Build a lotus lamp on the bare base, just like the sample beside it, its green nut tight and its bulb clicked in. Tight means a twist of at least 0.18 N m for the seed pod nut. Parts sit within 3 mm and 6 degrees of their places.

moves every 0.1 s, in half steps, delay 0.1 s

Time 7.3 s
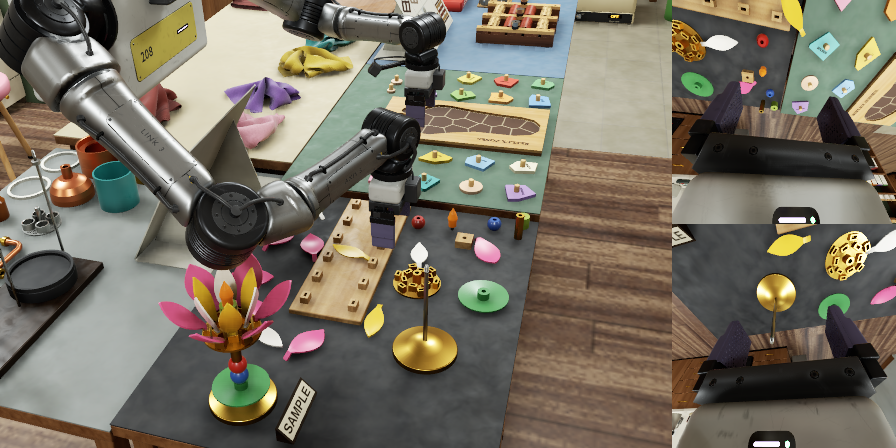C534 R515687520500600500533500595094e455646466 L539682623500600500532500595094e478642677

hold
B502500495
B505500484
B511500468
B516501453
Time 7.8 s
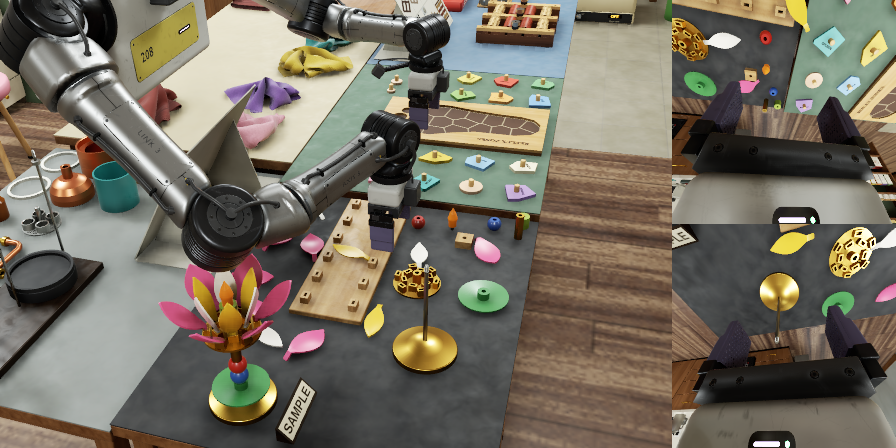C534 R515687514500600500537500593094e452646463 L543682616500600500537500593094e486642673

B520501441
B522502434
B523504431
B522504433
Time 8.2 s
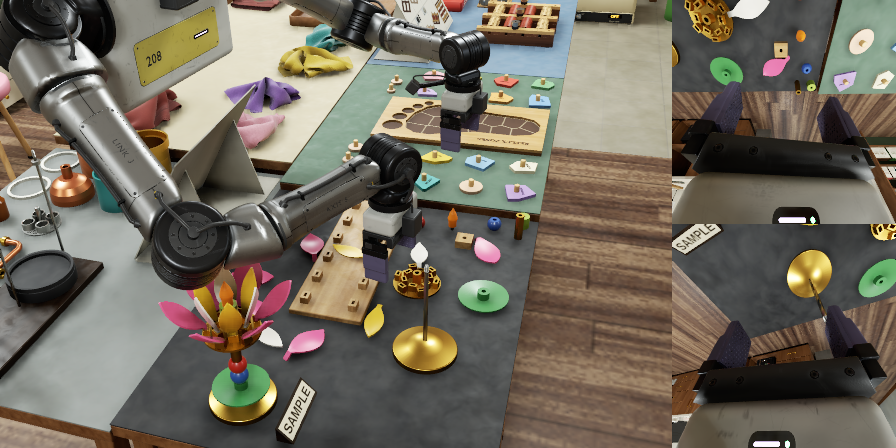C534 R513687491500600500554500584094e440646453 L559682585500600500554500584094e514642652

B520505438
B517505447
B513504459
B507503475
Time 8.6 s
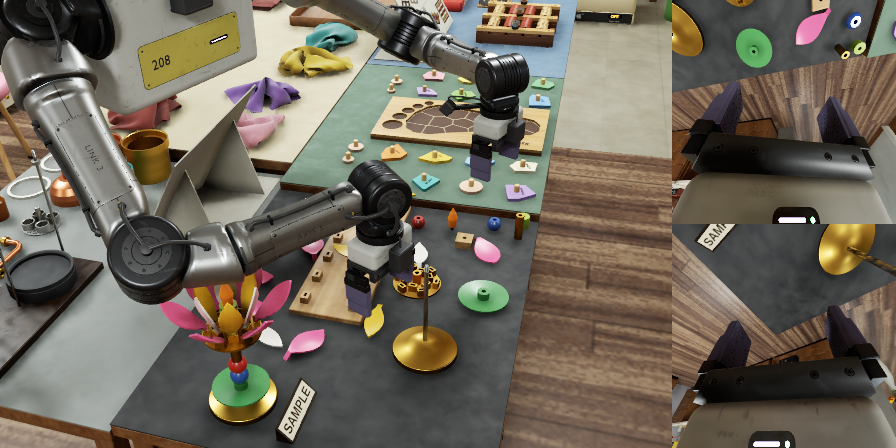C534 R507687472500600500567500574094e430646447 L569682557500600500567500574094e535642632

B502502490
hold
hold
hold
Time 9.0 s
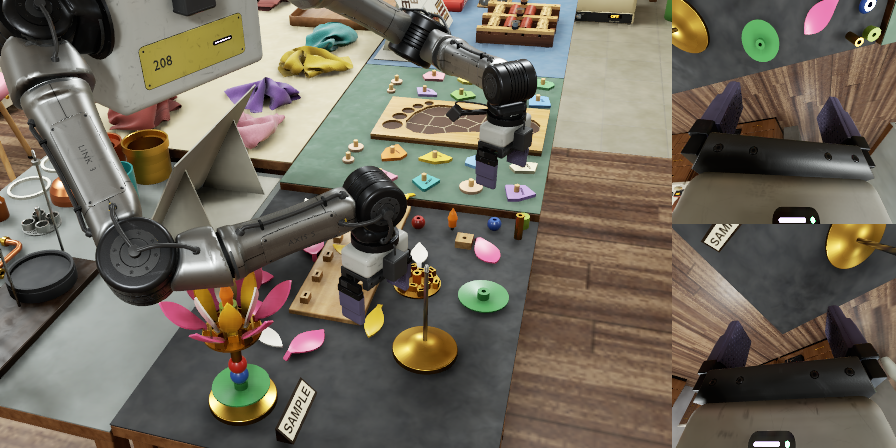C534 R506687471500600500568500573094e428646447 L569682555500600500568500573094e537642630

hold
hold
R492476494 L484488507500510496460
R483452483 L467480515502522490460
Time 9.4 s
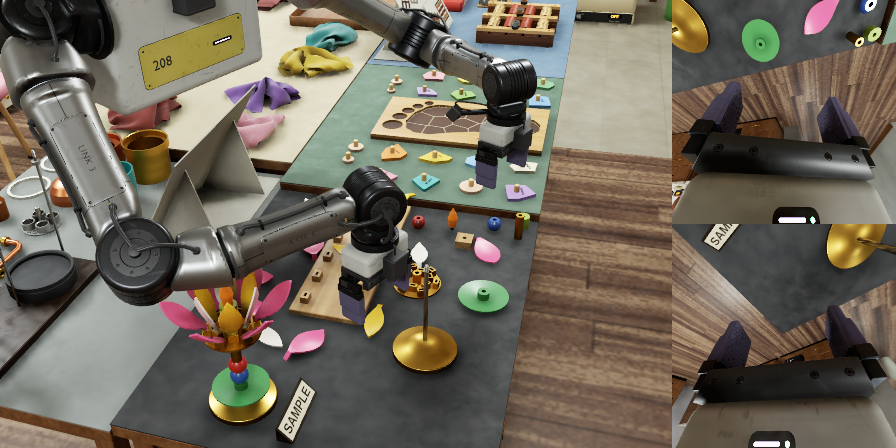C534 R506685471500600500568500573094e428645446 L568681556501600500570499571094e537641631

R471430471 L453488520507538482460
R459420461e470454449 L445506518511552474500
R450410452e463420427 L441526514517562473500
R446406446e457400420 L446542506521566471500
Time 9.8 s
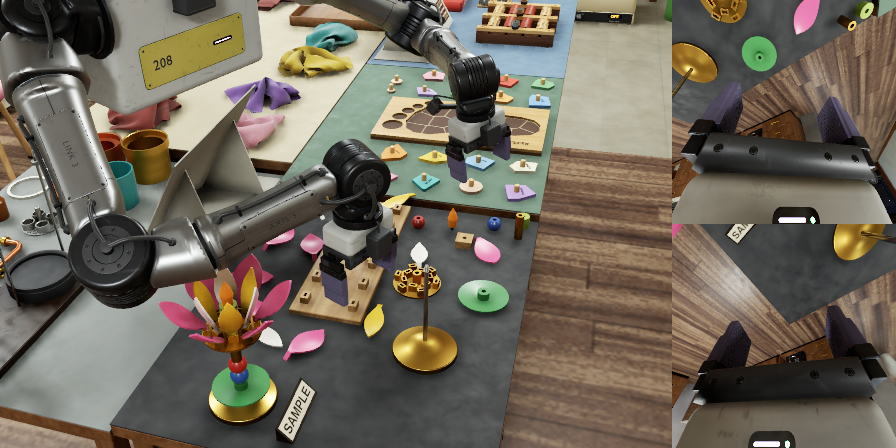C534 R498668463501600500568500573094e422635435 L557682560519598505589480541094e536637638

R444406444e450406432 L460556495525566471500
R442408446e444408442 L477564485529566473460
R442410446e442420454 L493568478533564473464
R444408444e439420462 L507568472537562473500
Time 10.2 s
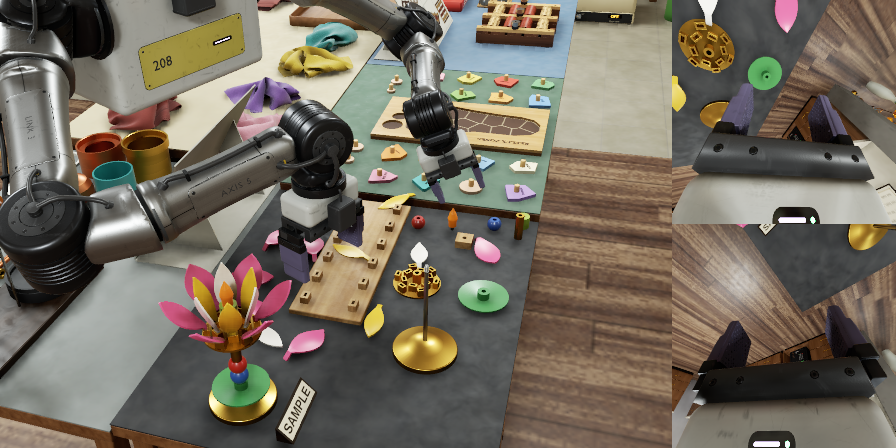C534 R485648451500600500568500573094e410615422 L551695557543590510590458487060e534643633

R442408444e435418468 L517568469541560473500
R442410444e435428476 L523564465543556474500
R442412444e433428482 L525564467547554476500
R442412444e434428488 L527562469551552476500
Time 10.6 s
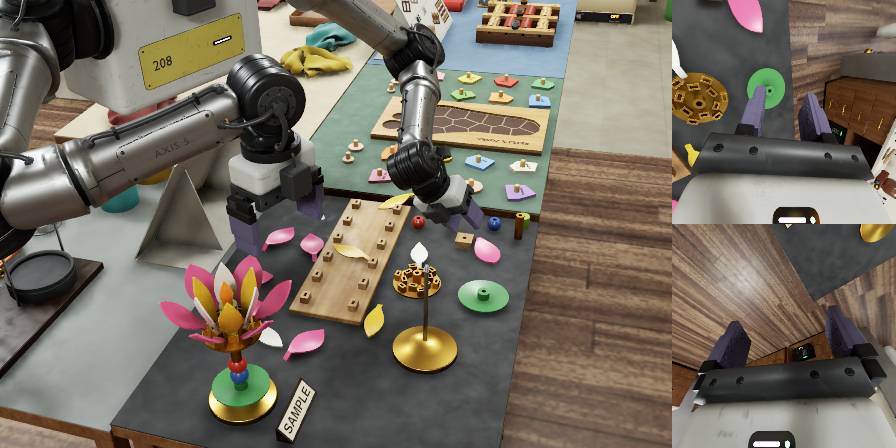C534 R473628439500600500568500573094e396599416 L556710550564575514565456437042e535649621

R440410442e434426494 L529562469555548476500
R440414442e436442498 L529562469557544478500
R440414442e438440504 L527560475555538480500
R440414442e440440508 L523558481551532482500
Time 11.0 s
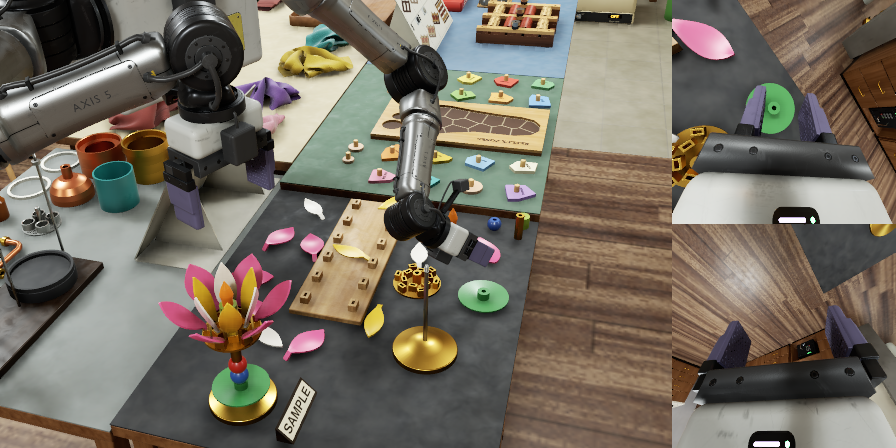C534 R460609426500600500568500573094e382584416 L562724544581556517532482407042e534655605

R440414442e442440512 L514554487538522487500
R438418442e447444514 L508546492524512493500
R444428446e453454514 L504526498510506496500
R450442450e466466513
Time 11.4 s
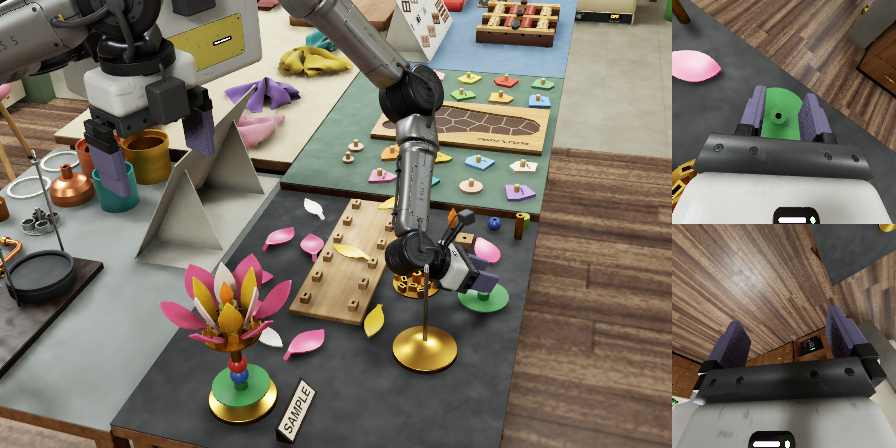C534 R447591413500600500568500573094e370573418 L565733541587547518520500402042e530659596

R461464463e476482509
R471484473e482496505
R485498485e488498504
Re496498502
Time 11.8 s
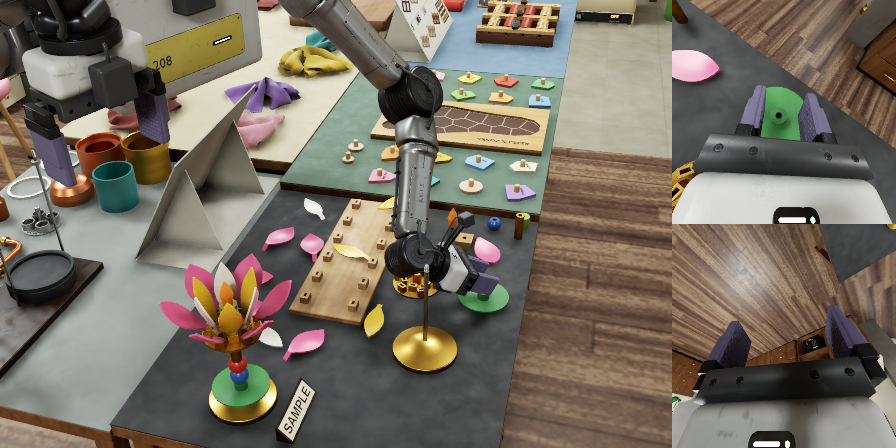C534 R440586407500600500568500573094e365570420 L565733542586547518520500402042e530659596

hold
hold
L500514500
L500528502
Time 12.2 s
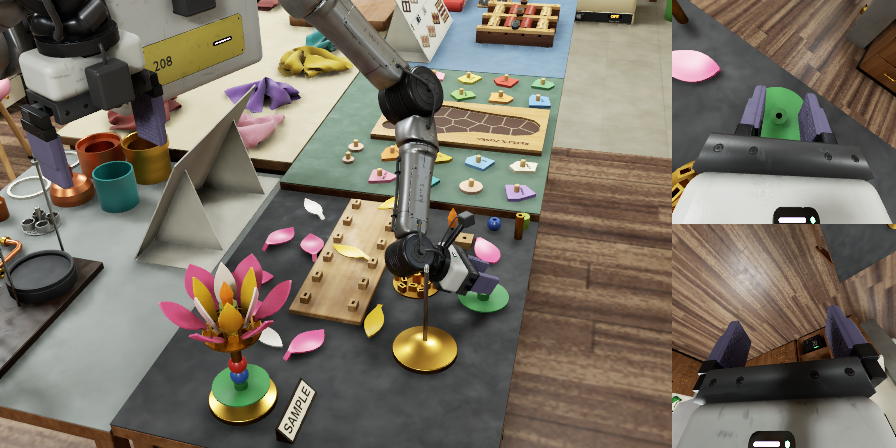C534 R440586407500600500569500573094e366570420 L565734542586547518520500402042e530659596

L498530502
L498524500
L500514500
hold
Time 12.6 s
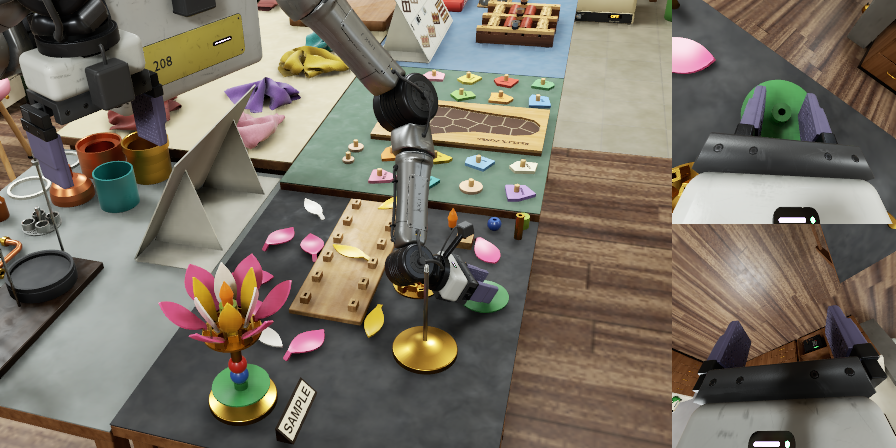C534 R440586407500600500569500573094e366570420 L565739542586547518520500402042e527661593

hold
L500500500502498500500
hold
L500500498500500500500
L500500500500500500473
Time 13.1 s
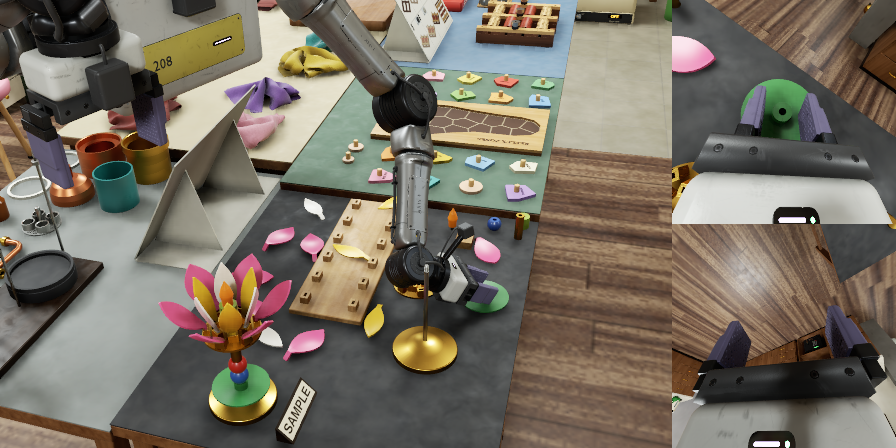C534 R440586407500600500569500573094e366570420 L565739542586547518521500402042e527661593

hold
hold
hold
hold
hold
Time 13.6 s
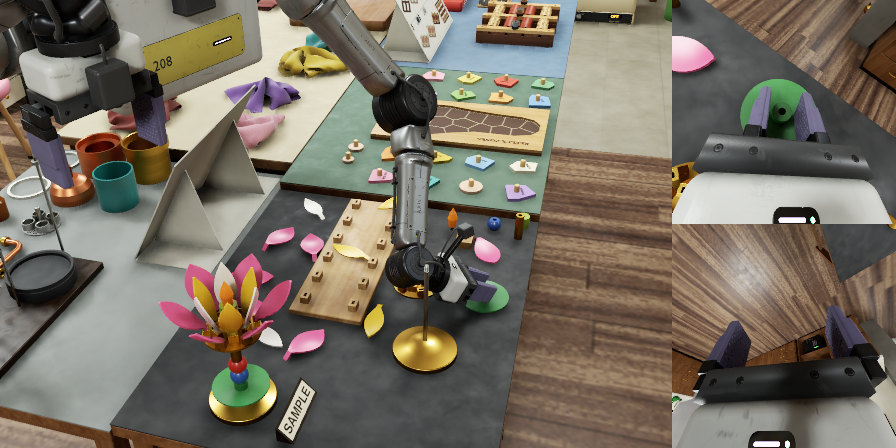C534 R440586407500600500569500573094e366570420 L565739542586547519521501402024e527661593

hold
hold
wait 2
L498474498500502500500
L496444494
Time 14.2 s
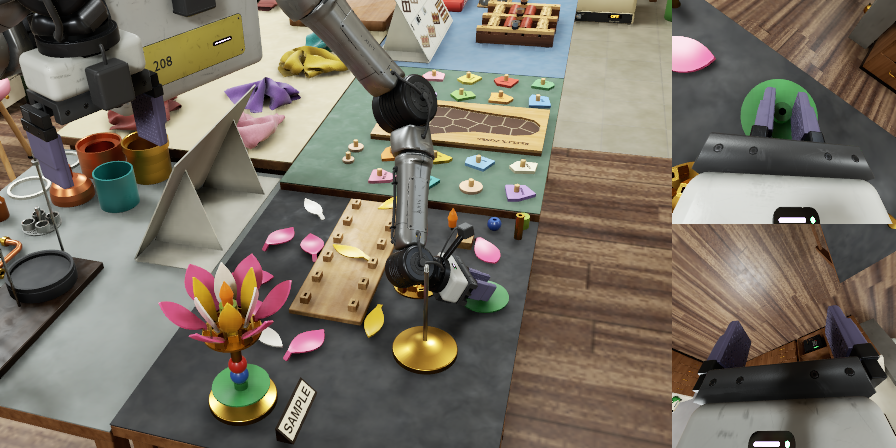C534 R440586407500600500569500573094e366570420 L564737542586547518520501402023e528661594

L491418486500510500500
L479402471500518502500
L467394461500522502500
L462392455500524500500e536460509
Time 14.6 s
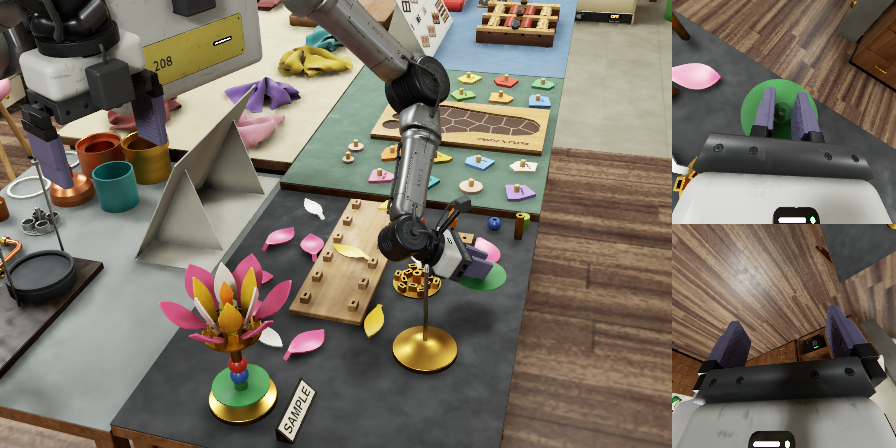C534 R440586407500600500569500573094e366570420 L560717536587549508509501400023e536653601

L456394448500526498500
L452398442500526500500
L446404438500526500500
L442410434500526498500
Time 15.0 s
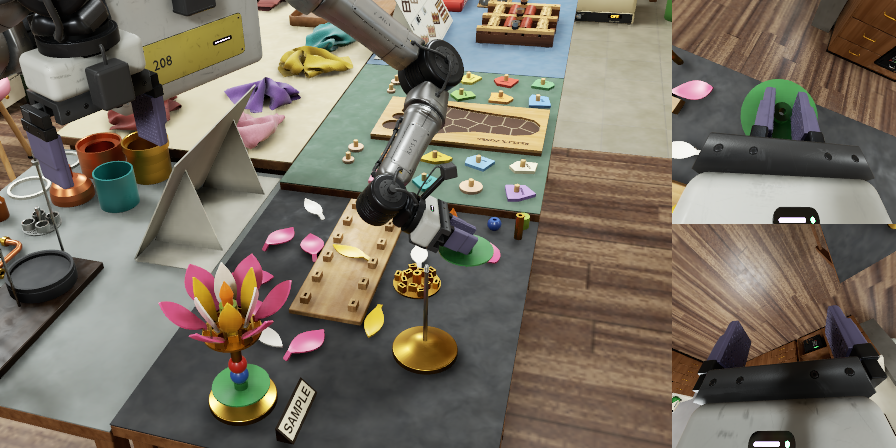C534 R440586407500600500569500573094e365570420 L549695524587549491489500401023e542647599

L437424428500526498500
L435442426500524498500
L440470434500520498500
L454498448500514498500
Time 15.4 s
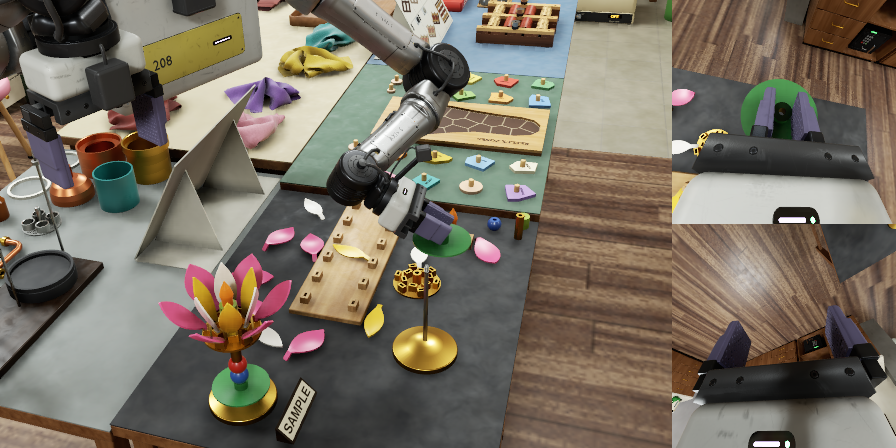C534 R440586407500600500569500573094e365570420 L536682509585548476472501404023e541647587

R500500500 L473524471e487512470
L488538488
L498526498498502500500
hold
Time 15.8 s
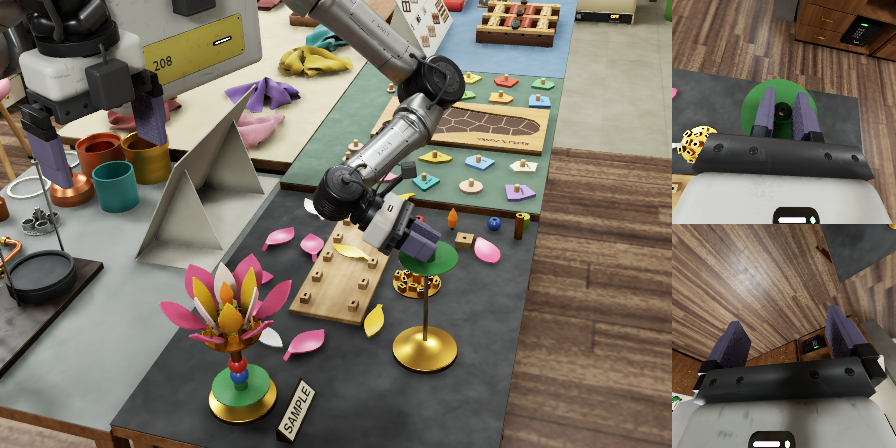C534 R440586407500600500568500573094e366570420 L532688505584547473469501405023e539649583

L500500500
hold
hold
hold
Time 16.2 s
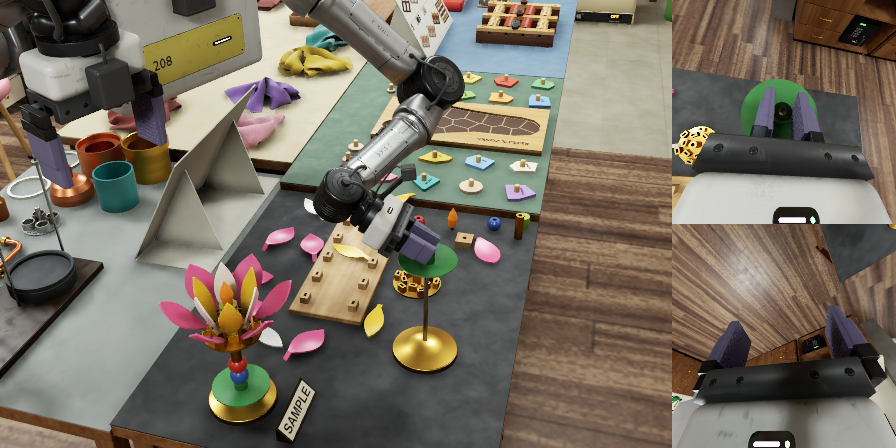C534 R440586407500600500569500573094e366570420 L532688505584547472469500405023e539649583

hold
L498502500
L498506500
L498510502502500500500
L500512502
L500512500
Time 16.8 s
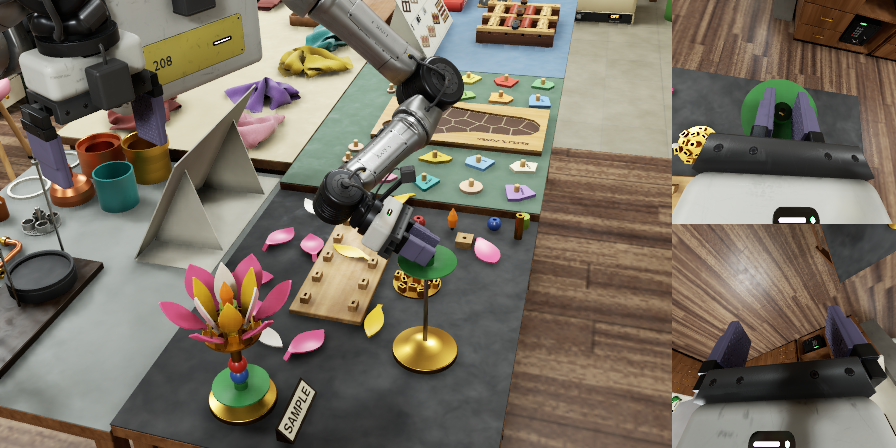C534 R440586407500600500569500573094e366570420 L532690505584547473469501405023e538650583

L500510498
L500508500
L500504500
L500502500
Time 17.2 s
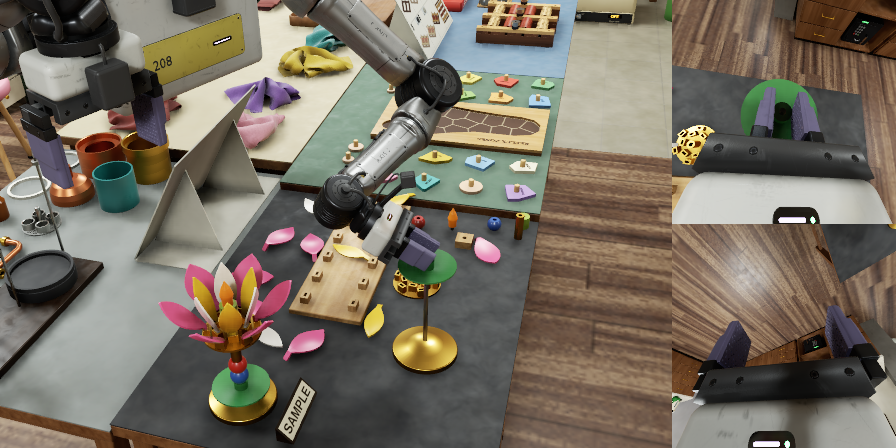C534 R440586407500600500569500573094e366570420 L532692505584547473469501405023e538651583

hold
hold
L500526500
L500556500
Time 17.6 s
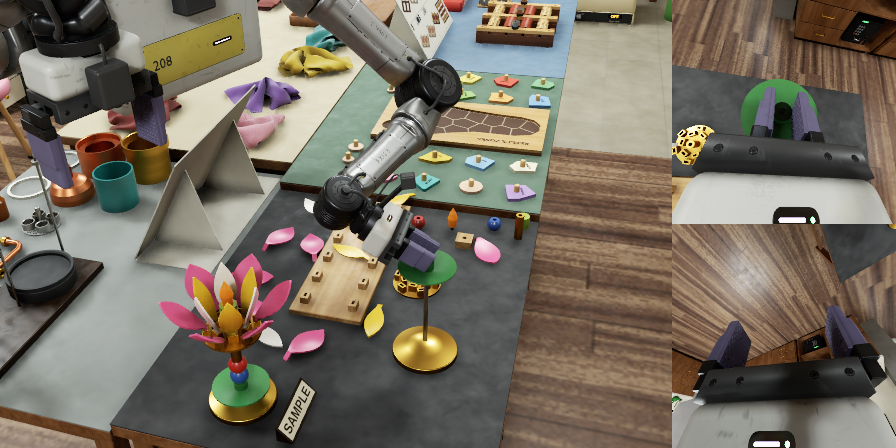C534 R440586407500600500569500573094e366570420 L532694505584547473469501405023e537652583

L500578500
L500586500
L500590500
L500588500
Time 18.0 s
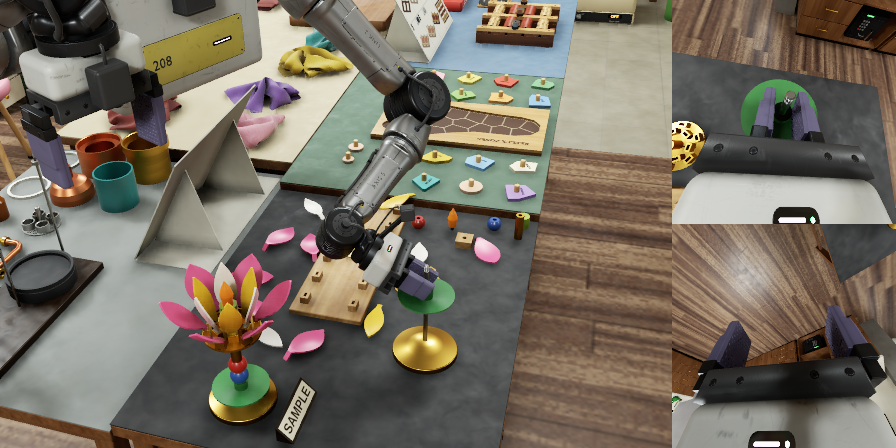C534 R440586407500600500569500573094e366570420 L532712505584547473469501405023e530658582

L500586500e467522483
L500580500e469520481
L500562500
L500542500
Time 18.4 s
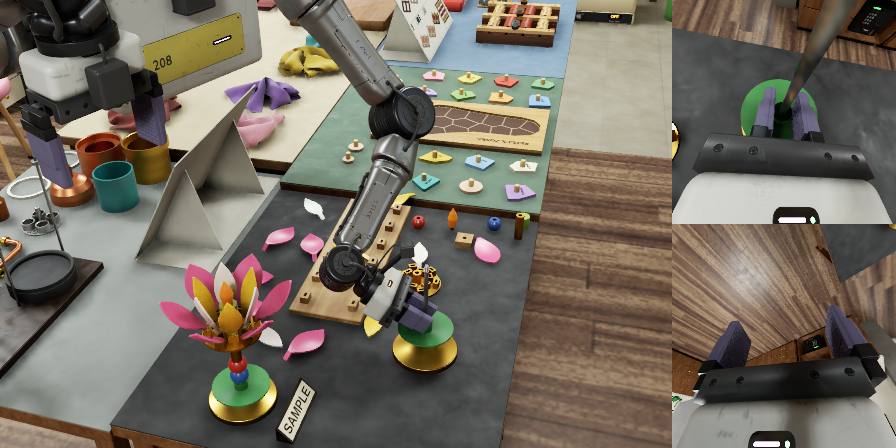C534 R440586407500600500569500573094e366570420 L532729505584547473469501405023e523663578

L500522500
hold
hold
L500500500500500500523
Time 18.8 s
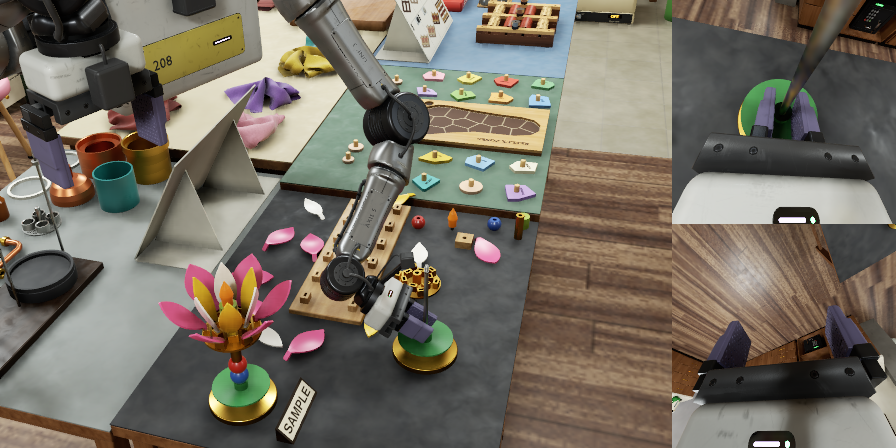C534 R440586407500600500569500573094e366570420 L532732505584547473469501405023e522663578

hold
hold
hold
hold
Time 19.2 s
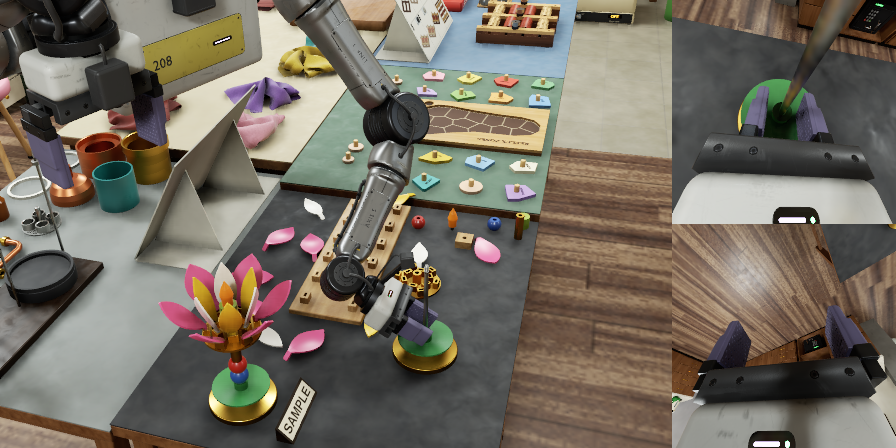C534 R440586407500600500569500573094e366570420 L532732505584547473469501405046e522663578

hold
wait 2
L478488509
L459476517
L459476529
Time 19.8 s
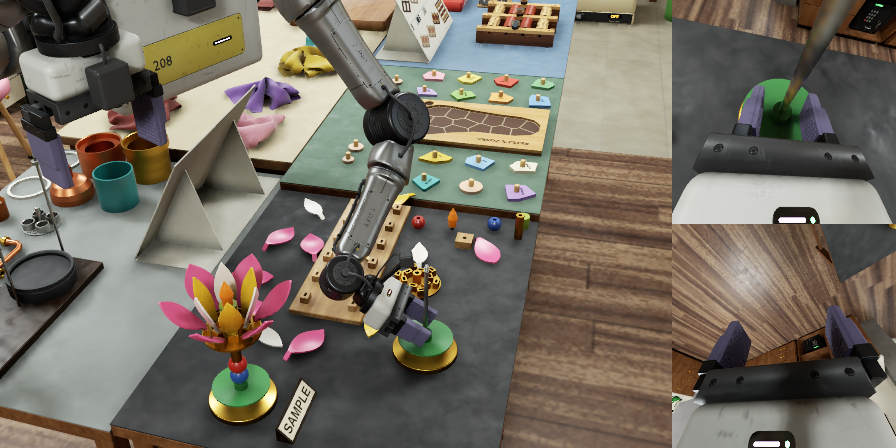C534 R441586407500600500569500573094e366570420 L529730506584547473469501405046e522664580

L479478539500500502500
L508484562502500506500
L533490583504500510500
L552494600505500514500e555458588
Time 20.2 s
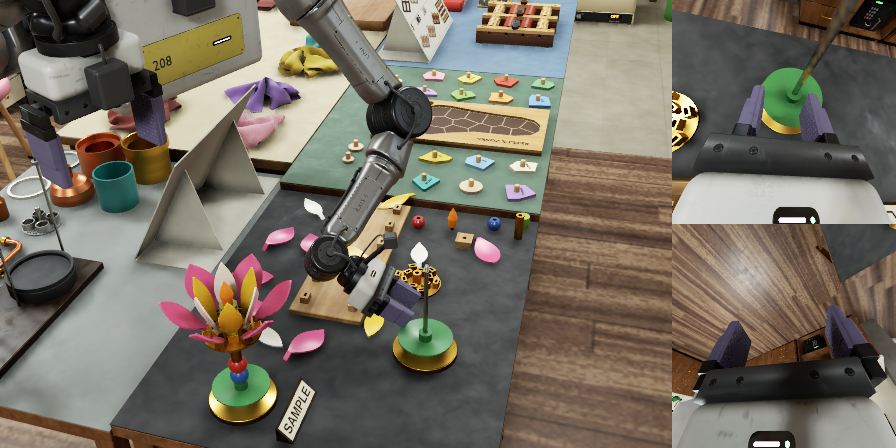C534 R440586407500600500569500573094e365570420 L526726517582550473468501405046e527661592

L562498604505498518500
L568500604505498518500
L568502604505500518500
L570502605505500518500
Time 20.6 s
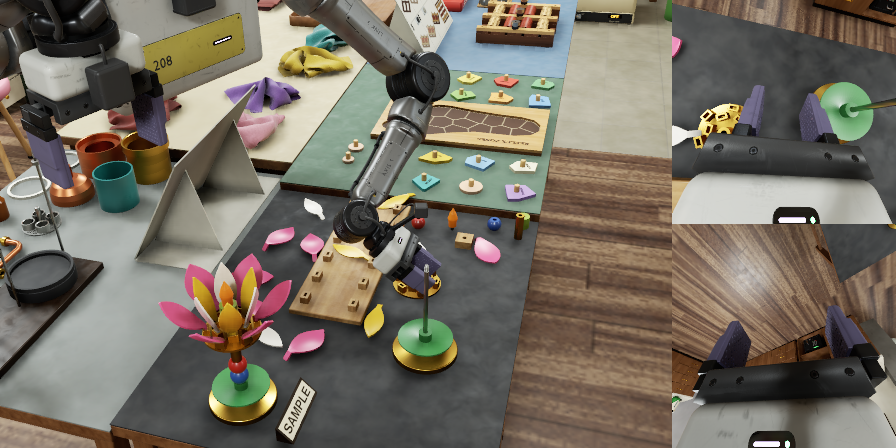C534 R440586407500600500569500573094e365570420 L539726540575561476469500405046e538649612

L570502605507500518500
L570504603507500518500e525428573
L570506603505500518500e520430565
L572506603505500516500
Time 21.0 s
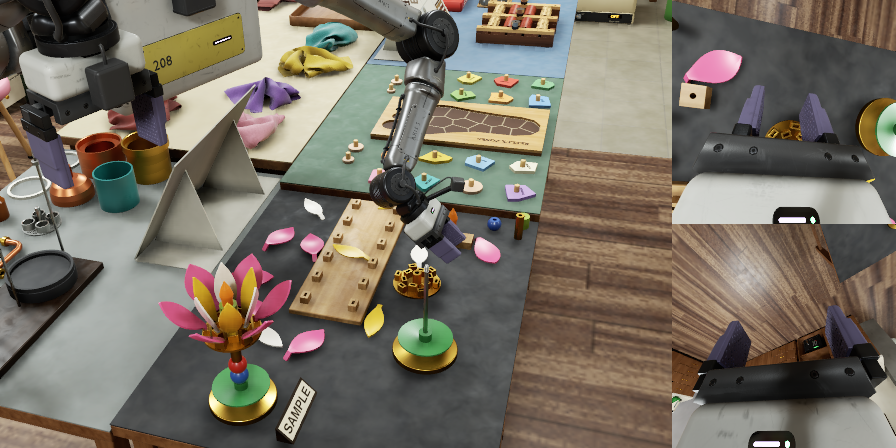C534 R440586407500600500569500573094e365570420 L555726562566572479469500405046e543634629

L570508603507500518500
L572510603505500518500
L572512601505500518500
L567516594505500516500
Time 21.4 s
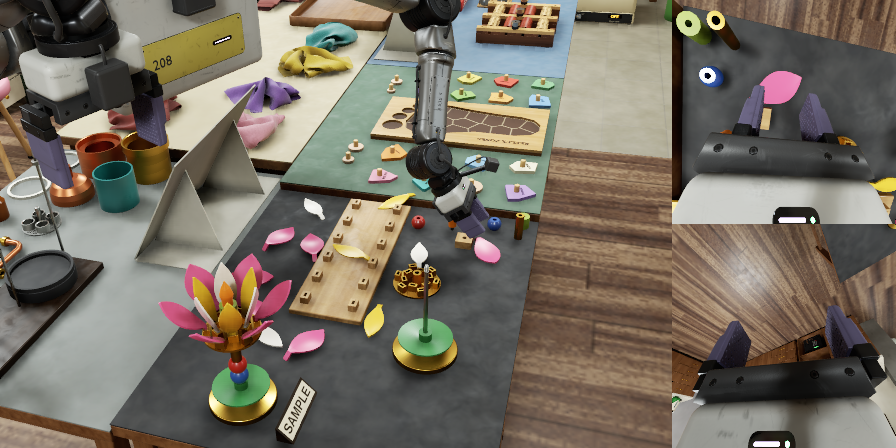C534 R440586407500600500569500573094e365570420 L570729585555581482469500405046e543622640

L557520582505500514500
L542526562504500510500
L527528539
L511520518
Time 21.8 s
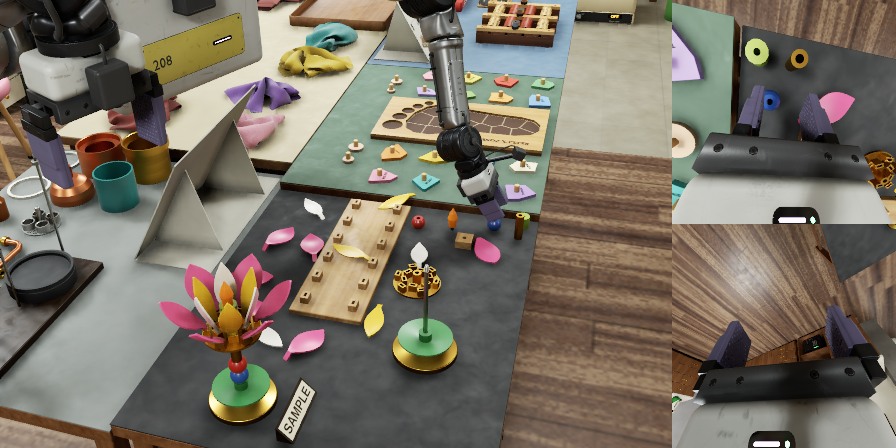C534 R440586407500600500569500573094e365570420 L581733601548586484469500405046e543621642

hold
hold
hold
L500516498
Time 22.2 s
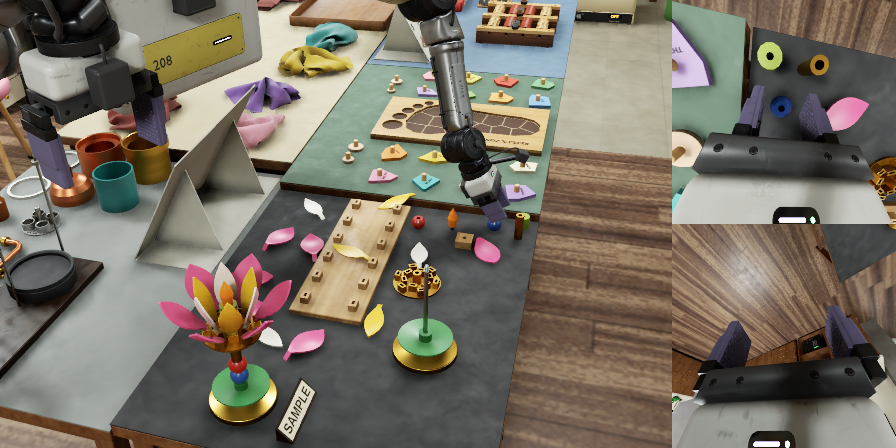C534 R440586407500600500569500573094e365570420 L582735603548586484469500405046e543622642

L502532498
L500536498
L500530500
L500516500
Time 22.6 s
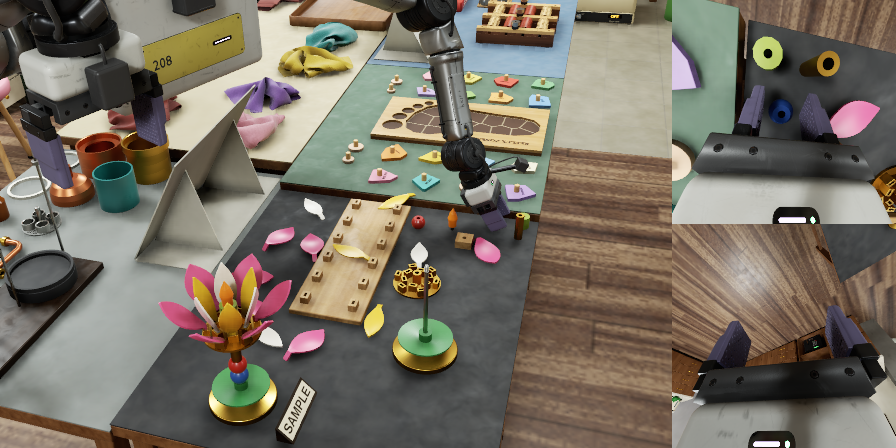C534 R440586407500600500569500573094e365570420 L582742602548586484469500405046e542628638

L500504500
hold
L500500500
L500500500500500500477
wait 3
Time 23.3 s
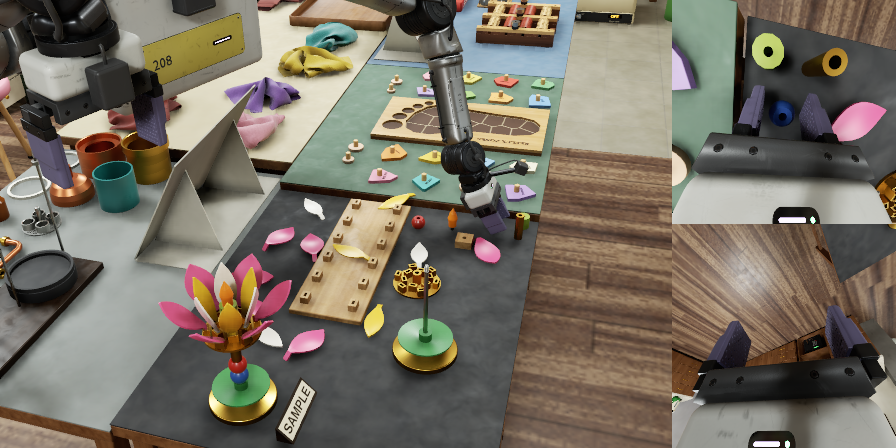C534 R440586407500600500569500573094e365570420 L583742602548586484469500405041e542628638

hold
hold
hold
hold
L496474494
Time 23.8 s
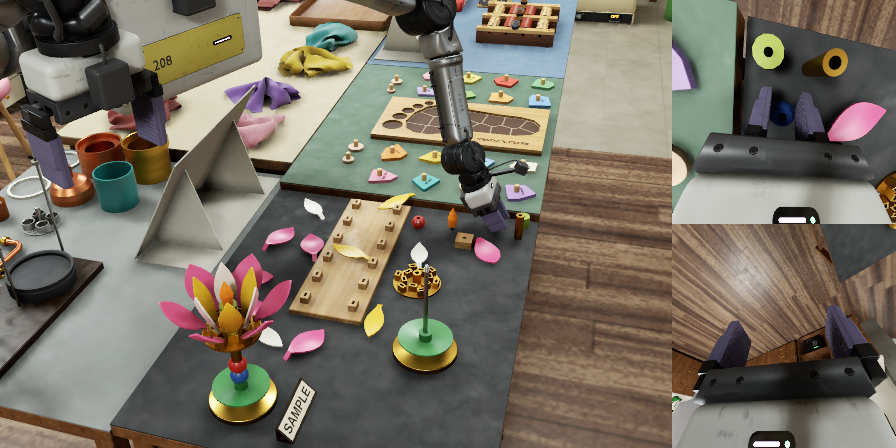C534 R440586407500600500569500573094e365570420 L583742603548586484469500405031e542628638

L493448486
L483436463
L466434435
L453436410e518470491
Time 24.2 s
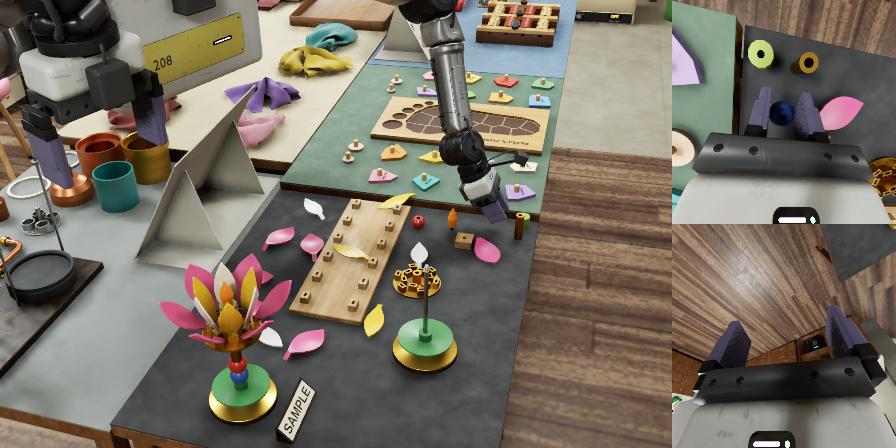C534 R441586407500600500569500573094e365570420 L580731597548586484469500405031e544619641

L451438404
L452438398
L448440398
L446444396
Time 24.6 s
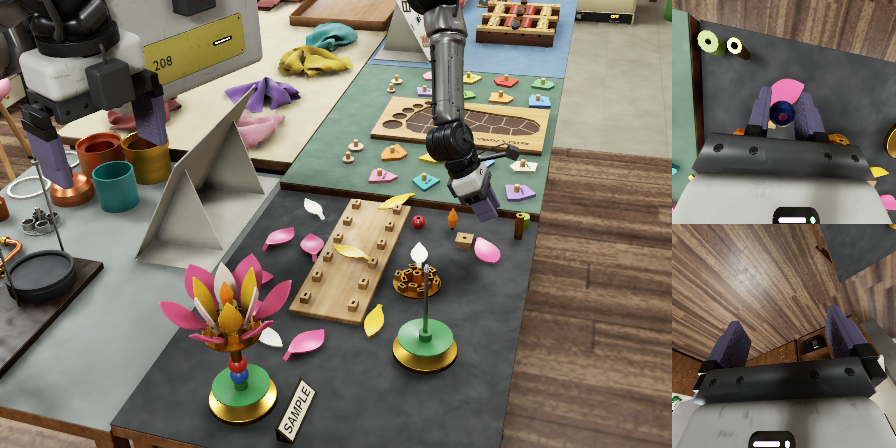C534 R440586407500600500569500573094e366570420 L569717575548586485469500405031e548617636

L448446396
L448446396
L448446396
L448448396e519518419
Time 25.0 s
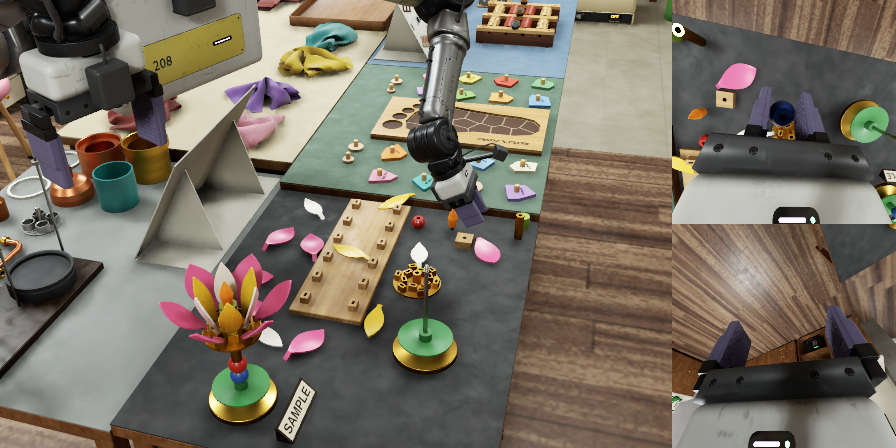C534 R440586407500600500569500573094e366570420 L557705553548586484469500405031e551621624

L446450394e517518409
L446452394e511520402
L446454394
L446456394
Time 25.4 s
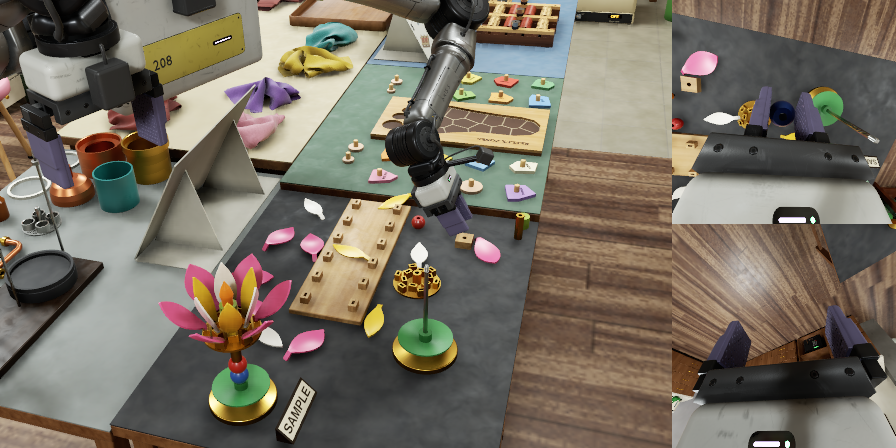C534 R440586407500600500569500573094e366570420 L546694530548586484469500405031e554625604

L448462398
L453474410
L463488429
L478510455
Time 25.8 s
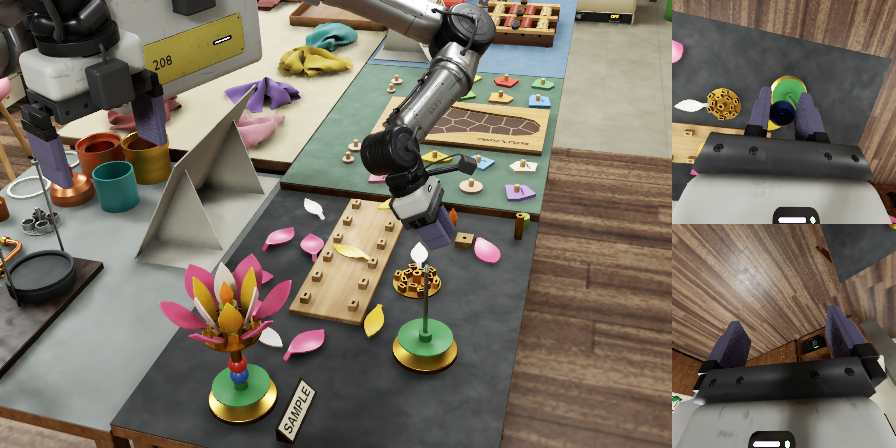C534 R440586407500600500569500573094e365570420 L535687509548586485469500405031e552629583

L489528480
L496524496
hold
L502500500
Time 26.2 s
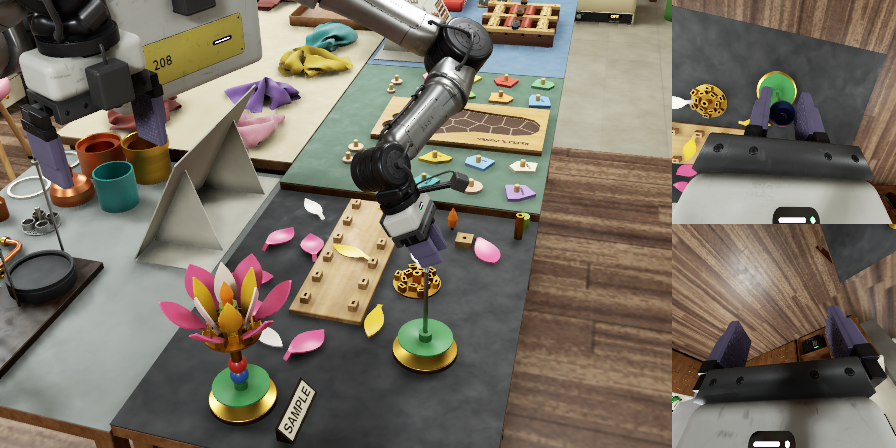C534 R440586407500600500569500573094e365570420 L533691505548586485469500405031e551631580

hold
hold
L500502500
L500506500
L500508500
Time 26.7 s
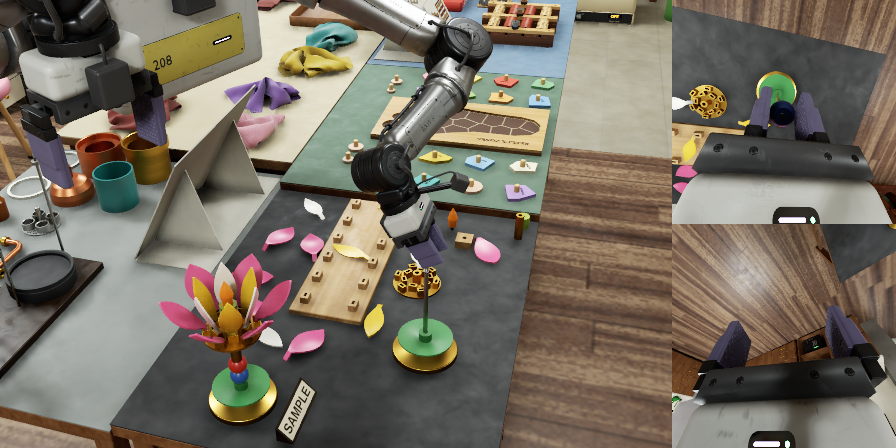C534 R440586407500600500569500573094e365570420 L533692505548586484469500405031e550632580

L500510500
L500512500
L500512500
L500512500
